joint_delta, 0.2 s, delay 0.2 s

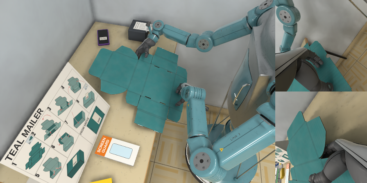R joints 51 3 22 52 51 -90 40, 618 -148 841, -15 99 -3, 69 8 -72, 60, tips 15 9 125, 21 84 126, 4 84 125. L joints 53 37 -79 123 37 -52 -12, 382 15 776, 34 -3 -94, 0 100 -3, 60, tips 16 -9 124, 21 -84 125, 4 -84 125. Torso joints 249. Base. Camera 427 672 1630, 15 -60 -79, -97 -25 0

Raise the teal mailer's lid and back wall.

R498497499504499502502501t500499500i500500500m500500500 L564461530439513509459499t499500501i500500500m500500500 B500500500
